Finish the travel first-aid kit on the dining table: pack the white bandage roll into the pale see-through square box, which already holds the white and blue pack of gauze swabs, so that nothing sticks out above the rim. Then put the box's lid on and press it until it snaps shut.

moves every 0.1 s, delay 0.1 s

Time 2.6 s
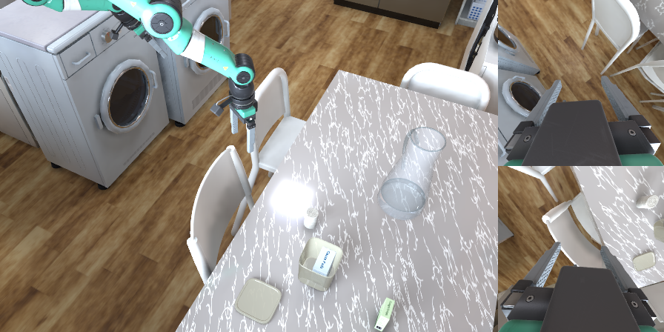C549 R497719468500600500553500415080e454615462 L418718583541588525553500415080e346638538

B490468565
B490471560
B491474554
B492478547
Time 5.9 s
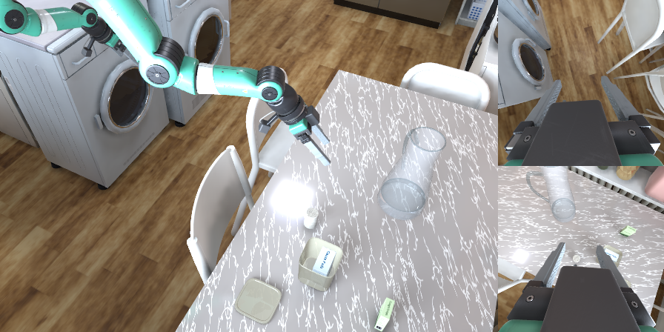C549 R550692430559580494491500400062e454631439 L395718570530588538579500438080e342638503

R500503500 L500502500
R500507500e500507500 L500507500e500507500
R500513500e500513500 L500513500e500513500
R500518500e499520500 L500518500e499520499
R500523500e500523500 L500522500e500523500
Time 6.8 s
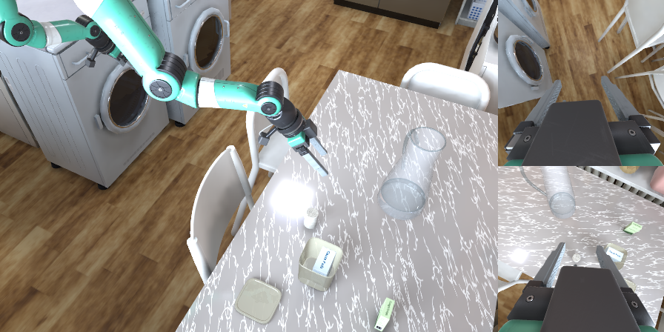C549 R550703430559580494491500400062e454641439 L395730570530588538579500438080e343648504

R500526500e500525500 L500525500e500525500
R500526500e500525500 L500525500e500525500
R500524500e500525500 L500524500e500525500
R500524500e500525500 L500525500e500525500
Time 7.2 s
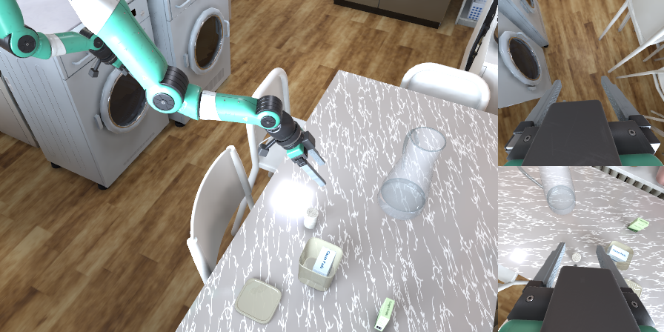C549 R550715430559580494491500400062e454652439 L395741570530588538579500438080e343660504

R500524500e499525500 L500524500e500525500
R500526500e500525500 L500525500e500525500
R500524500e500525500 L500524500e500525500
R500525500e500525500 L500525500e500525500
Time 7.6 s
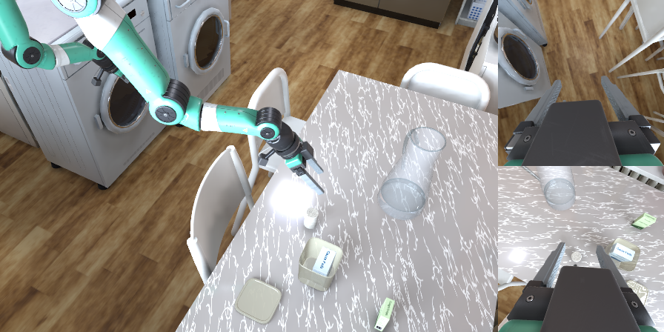C549 R550722430559580494491500400062e454659439 L395749570530588538579500438080e343666504

R500524500e499525500 L500524500e500525500
R500525500e500525500 L500524500e500525500
R500525500e500525500 L500524500e500525500
R500525500e500525500 L500525500e500525500
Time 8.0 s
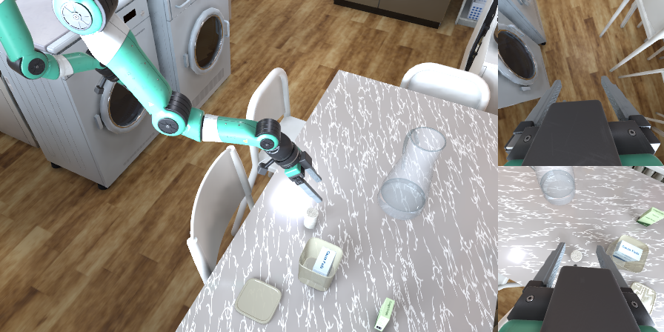C549 R550731430559580494491500400062e454668439 L395758570530588538579500438080e343676504

R500524500e499525500 L500525500e500525500
R500524500e500525500 L500525500e500525500
R500525500e500525500 L500525500e500525500
R500525500e500525500 L500525500e500525500
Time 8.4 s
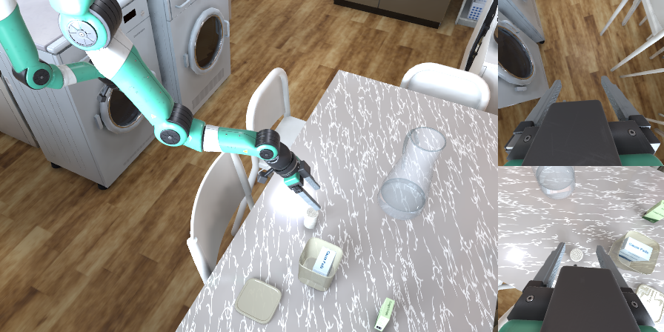C549 R550740430559580494491500400062e454677439 L395767570530588538579500438080e343685504

R500525500e500525500 L500525500e500525500
R500524500e499525500 L500524500e500525500
R500522500e499525500 L500521500e499525499
R500517500e498524500 L500517500e498524498
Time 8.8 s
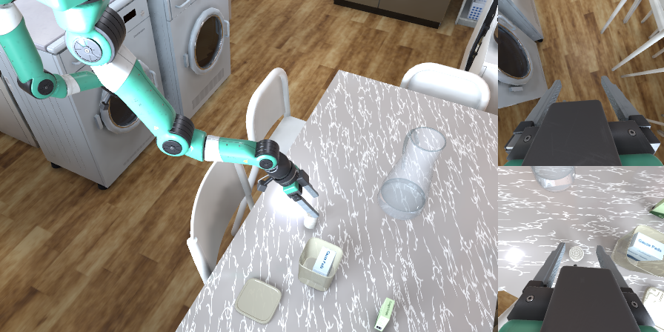C549 R550749430559580494491500400062e454686439 L395776570530588538579500438080e343694504

R500511500e499518500 L500512500e499517498
hold
R500502500
hold
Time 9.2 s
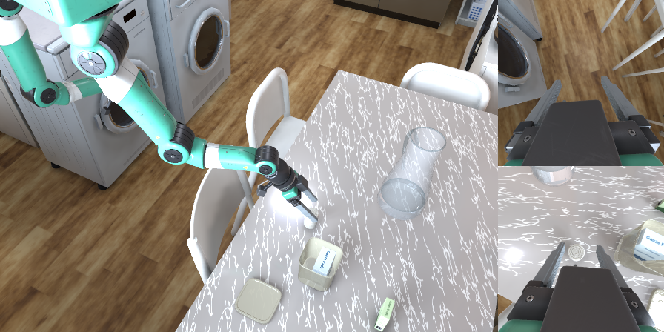C549 R550754430559580494491500400062e454693439 L395780570530588538579500438080e342700503

hold
hold
R501507503500499504500
R503514506501499509500
R504518507501499513500
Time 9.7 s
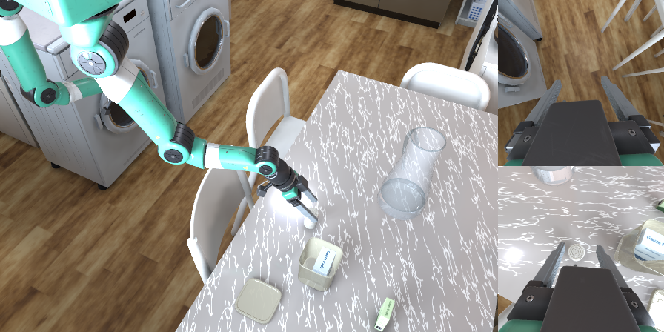C549 R550755430559581495491500400062e454693439 L395780570530588538579500438080e342700503

R503517505501499514500
R501517502501499516500
R500515501501500516500
R500509500501500511500
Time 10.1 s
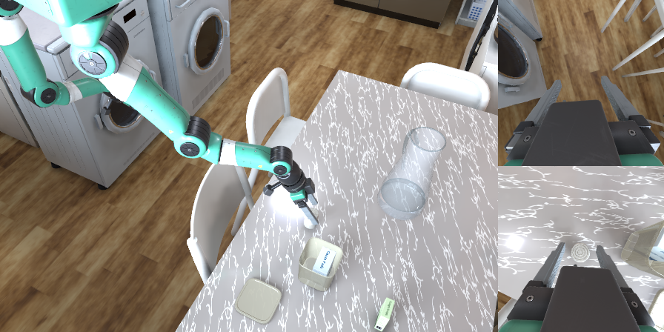C549 R551761432544590496492500400062e466685439 L395780570530588538578500438080e342700503

hold
R497502500
hold
hold
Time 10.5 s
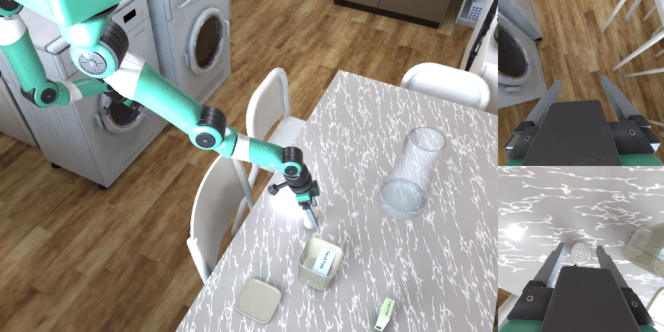C549 R551763432535593497492500400062e475678438 L395781570530588538579500438080e342700503

R500500500500500500465
hold
hold
hold
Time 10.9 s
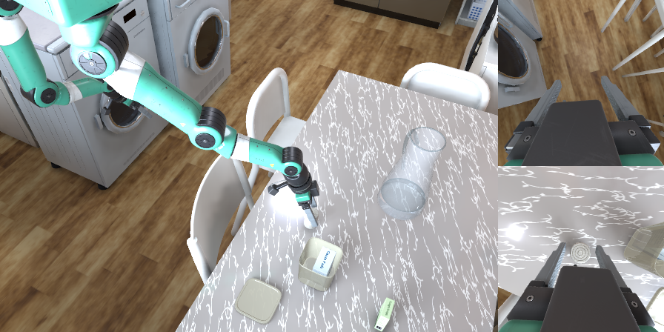C549 R551763432535593497492500400052e475678438 L395781570530588538579500438080e342700503

hold
hold
R500501500500500500491
hold
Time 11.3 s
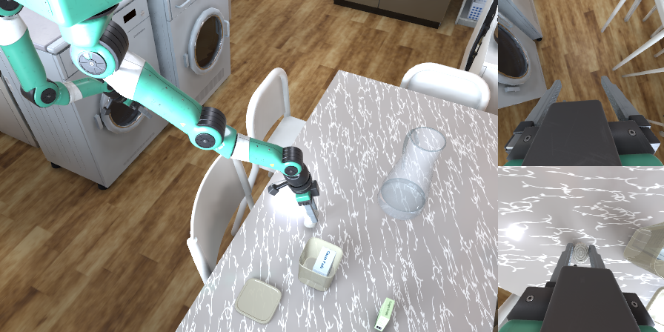C549 R551763432535593497492500400030e475678438 L395781570530588538579500438080e342700503

R500501500500500500497
hold
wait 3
R500498500e501497500 L500498500
R500492500e501491500 L500491500e500492500
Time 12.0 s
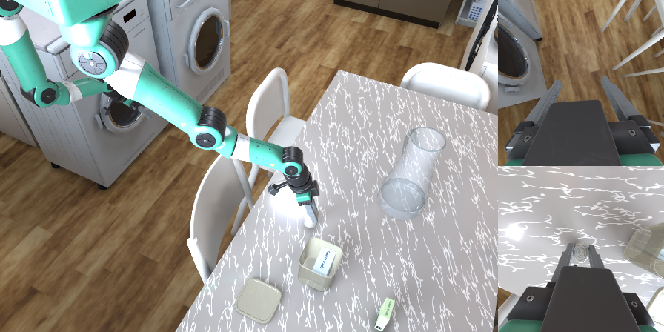C549 R551763432535594497492500400030e475678438 L395781570530588538579500438080e342700503

R500483500e500483500 L500482500e500483500
R500474500e498479500 L500474500e499477499
R499469500e495479500 L500470500e499474498
R499469500e496478500 L500470500e499474499
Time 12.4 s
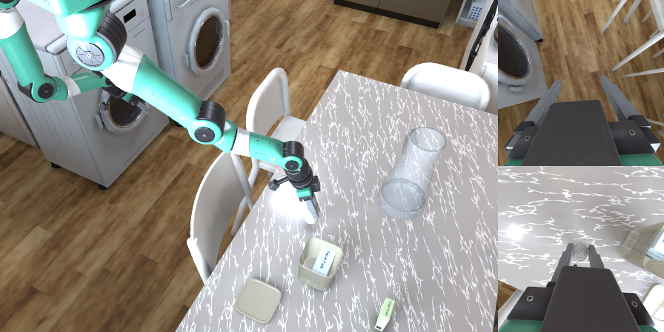C549 R551757432535594497492500400029e475673438 L395774570530588538579500438080e342695503

R499472500e499475500 L500472500e500474500
R500476500e503471500 L500476500e501474501
R501482500e506469500 L500482500e502476502
hold
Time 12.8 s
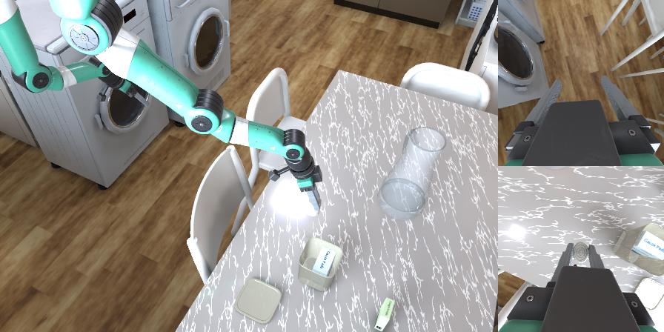C549 R551747432535593497492500400029e474664438 L395764570530588538578500438080e342686503

R500497500 L500497500
hold
hold
hold
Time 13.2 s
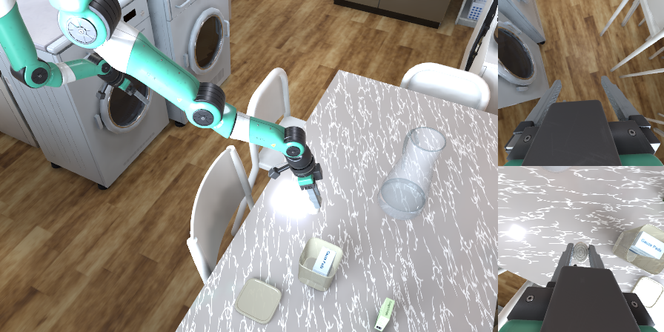C549 R551745432535593497492500400029e475660438 L395762570530588538579500438080e342682503

hold
R502494492499502493500
R504488484499505486500
R499480475498507481500
R494475469497509480500
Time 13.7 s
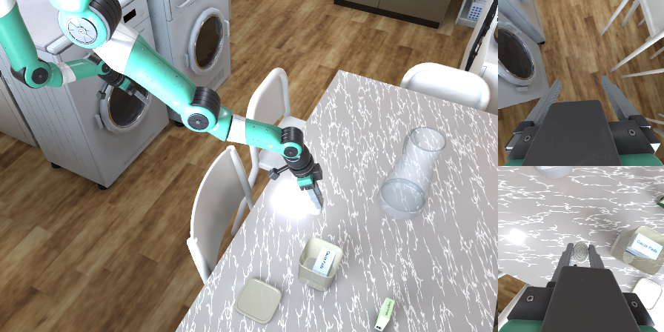C549 R551743430542591496490500401029e470664438 L395762570530588538579500438080e342682503

R489475462497511484500
R486481454498514489500
R486489447499515494500
R487495444499516498500
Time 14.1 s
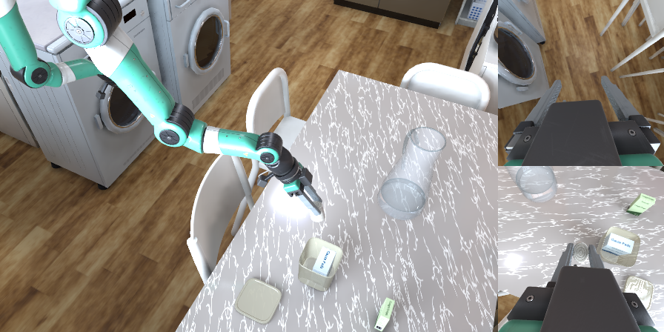C549 R548735417558581487477500403029e454674436 L395762570530588538579500438080e342682503

R489497443499517500500
R492498447500516502500
R495498463500511501500
R498499482
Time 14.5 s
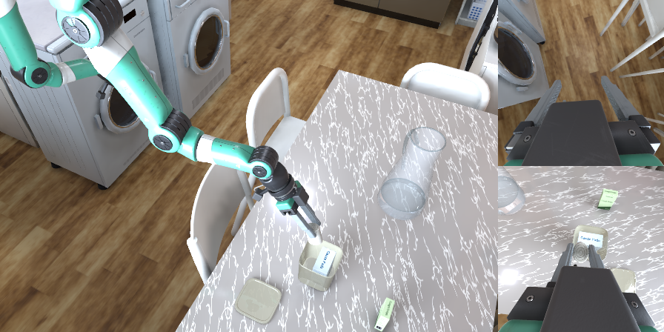C549 R544734397555580475458500409029e453674431 L395762570530588538578500438080e342682503

hold
hold
hold
R501506500502500503500
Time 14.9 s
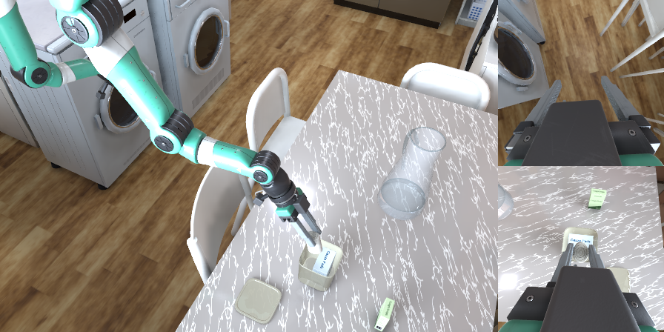C549 R544734392553580473454500411029e454673430 L395762570530588538579500438080e342682503

R502512499503500506500
R503516498504500508500
R502515499504500509500
R499511501504500507500
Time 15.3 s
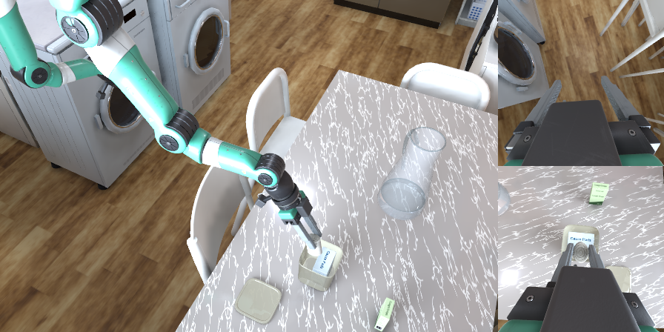C549 R544737392549584475454500411029e459671428 L395762570530588538578500438080e342682503

R497505502503500505500
R494502503
R495502502
R498505501502500504500
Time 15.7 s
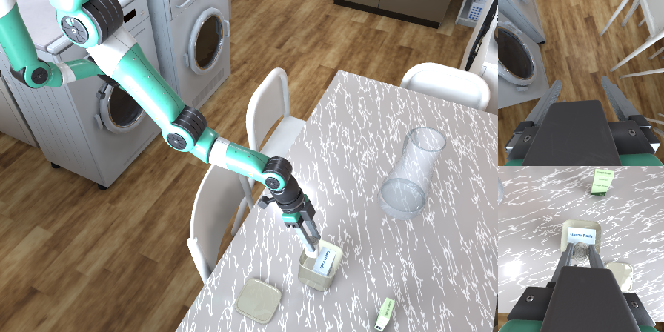C549 R543740393543588478454500411029e462668427 L395762570530588538579500438080e342682503

R502508499504500508500
R505508498506500512500
R504505498505500510500
hold
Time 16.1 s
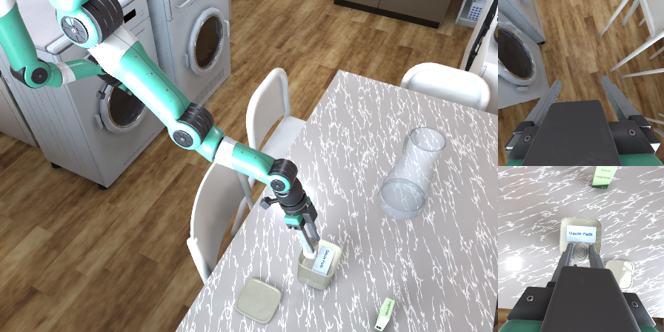C549 R544743393536592482454500411029e469662424 L395762570530588538578500438080e342682503

hold
hold
hold
hold
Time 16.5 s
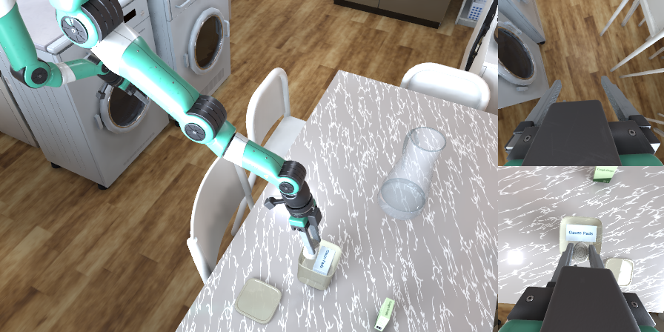C549 R544743392531594484454500411029e475656421 L395762570530588538579500438080e342682503

R500503500e500503500 L500503500
R500510500e500510500 L500510500e500510500
R500519500e501518500 L500519500e500518500
R500527500e505517498 L500527500e501524501
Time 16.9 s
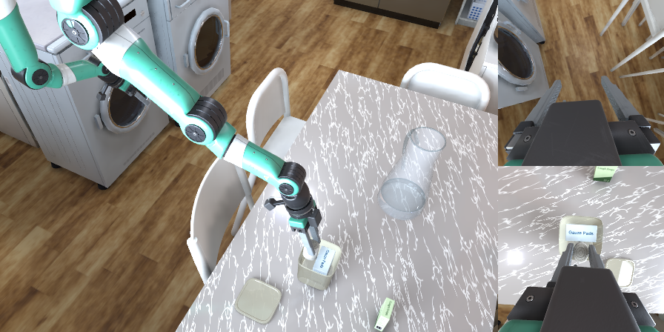C549 R544745392531594484454500411029e475657421 L395764570530588538579500438080e342683503

R500531500e511511496 L500530500e501525502
R500530500e511511496 L500530500e501525502
R501526500e505518498 L500527500e500525501
R500524500e498527501 L500524500e500525500
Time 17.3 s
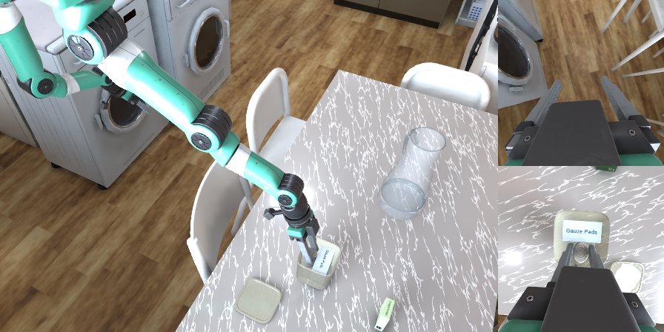C549 R544756392531594484454500411029e478662420 L395775570530588537578500438080e343692504

R500519500e489539504 L500518500e498525498
R500512500e488534505 L500511500e498518497
Re492519503
hold
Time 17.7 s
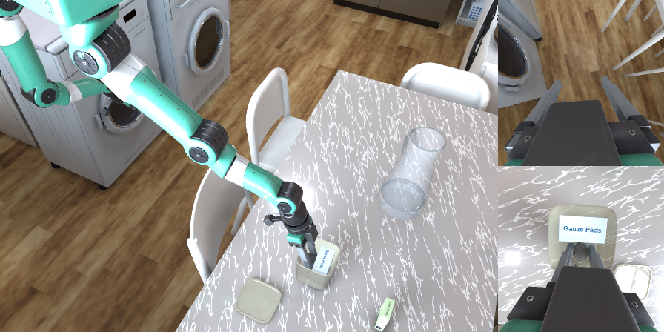C549 R544762392531594484454500411029e475674421 L395781570530588538579500438080e342700503

hold
hold
hold
R500500500500500500515
hold
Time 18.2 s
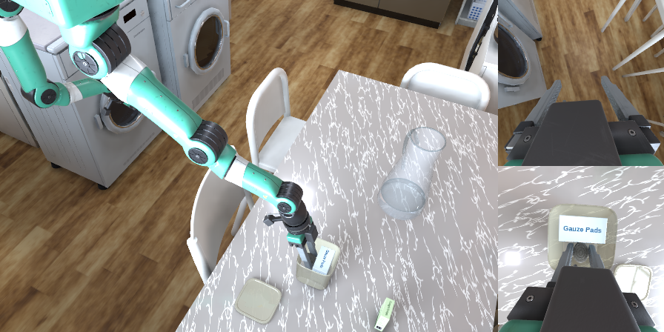C549 R544762392531594484454500411029e475675421 L395781570530588538579500438080e342701503

hold
hold
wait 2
R502499499498500496500
R503496499495500491500
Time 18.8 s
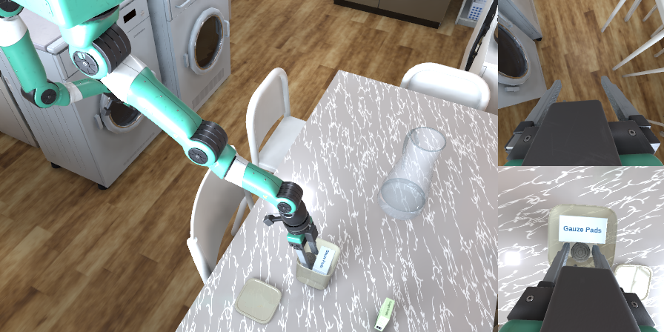C549 R544762392531594484454500411044e475675421 L395781570530588538579500438080e342701503

R501489500493500486500
R498481501491500483500
R497469501490500481500
R497460501490500480500
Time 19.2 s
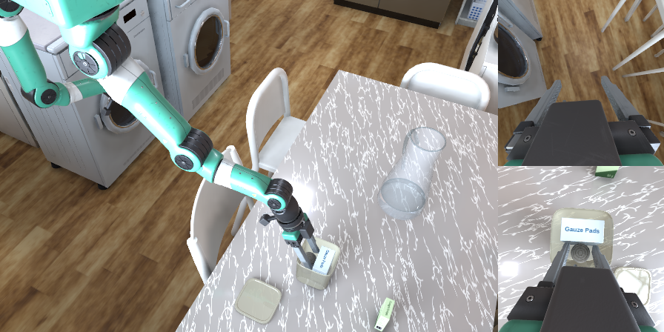C549 R544758392544587477454500411044e463686426 L395781570530588538579500438080e342701503

R498462501492500484500
R500471500494500489500
R502483499497500494500
hold
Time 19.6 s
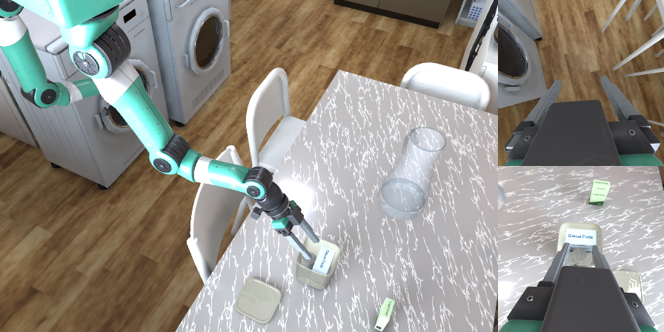C549 R543746392560574469454500411044e449695432 L395781570530588538579500438080e342701503

hold
hold
R508497514497493500460 L507497506503504502460
R516494529494486501460 L515493513506508504460
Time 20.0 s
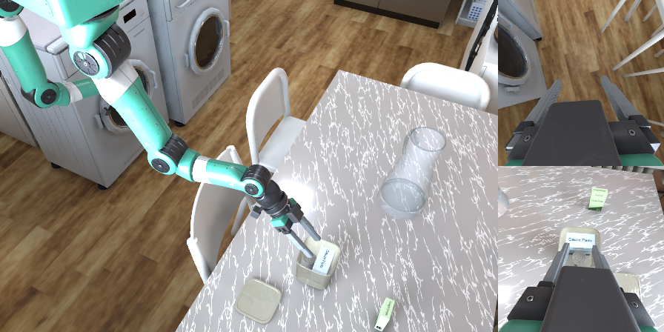C549 R544744392562572468455500411044e449695432 L395781570530588538578500438080e342701503

R525489548491478501460 L527488522509513506460
R529486559488473501471 L534484527511516507460
R528485566487470500500 L538481528513518507460
R526485570486469499500 L541478527514518508465
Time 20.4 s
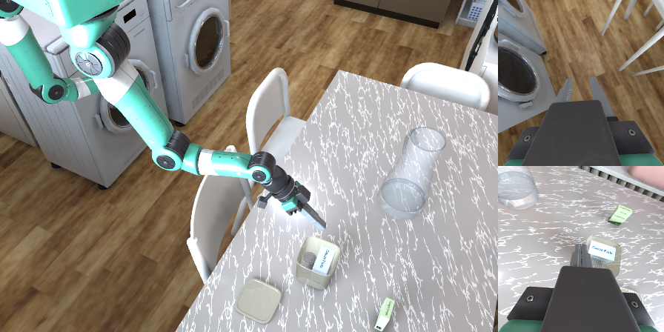C549 R553740409568570478480488403000e451695435 L404777577530585543567513427028e347701509

R522485572486469498500 L543476525514518508500
R519484574486469497500 L544474523514518508500
R515484576486470497500 L545472521514517507500
R511484577486470496500 L545471518514517507500
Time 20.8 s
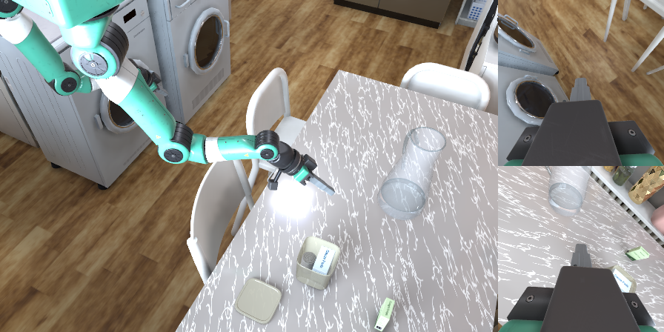C549 R560734435575565493517470406000e453694441 L420768586532580550547533418000e356699516

R508484578486470495500 L546469515514516507500
R504483578486470494500 L546469513514515507500
R499483578486470493500 L545468510514515506500
R495483579486470493500 L545467508514515506500
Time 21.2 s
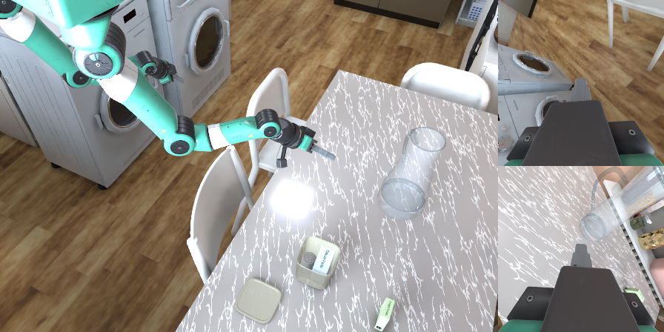C549 R563728463579561510546452425000e454693447 L436757592536574558527551418000e366695521

R490483579486471492500 L545465506514514506500
R487483578486471491500 L545464504514513506500
R483483577487472490500 L545463502514513506500
R479483576488472490500 L543463499513513505500
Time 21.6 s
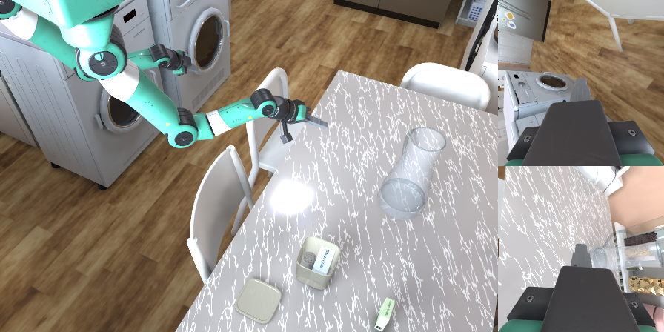C549 R560722492578557527562436456000e454692453 L453745594541566563508566426000e375691524

R475483575488472489500 L543462497513513505500
R472483573488472488500 L542462495513512505500
R468483571489473487500 L541461493513511505500
R464482570490474487500 L541461491513511505500
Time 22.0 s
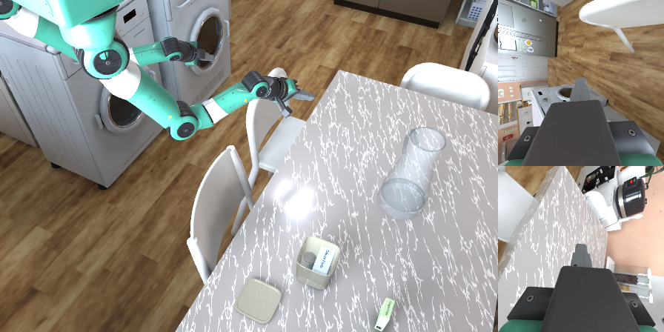C549 R551716519573552545562422489000e453691460 L468731593547558567492578437000e384685525

R460482569490474486500 L539460490513511504500
R457483567490474486500 L538460489514511504500
R454483564491475485500 L537459487513510504500
R453484560492476486500 L536460486513509504500
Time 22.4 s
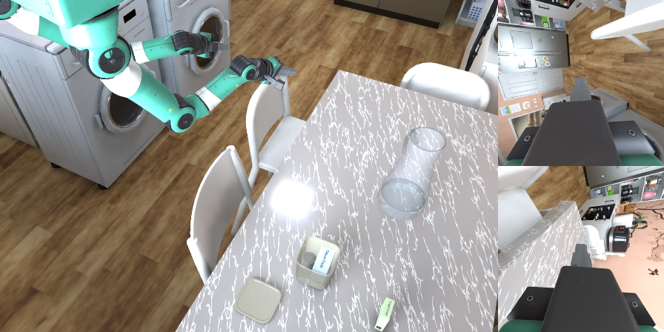C549 R534709546563546562544412520000e450690468 L484715588554548569479587455000e394677523

R460486548494480488500 L529466487510507503500
R471490533496485491500 L520476490508506502500
R484495517 L510487494
hold
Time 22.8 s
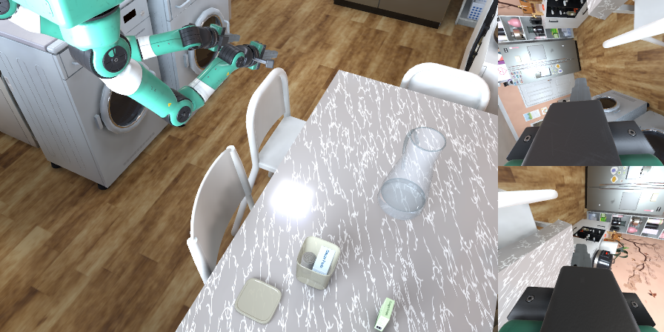C549 R523705559556543571528410533000e448690471 L492705585557543570473590466000e399673522

hold
R500500500
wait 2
B500500496
B500500489
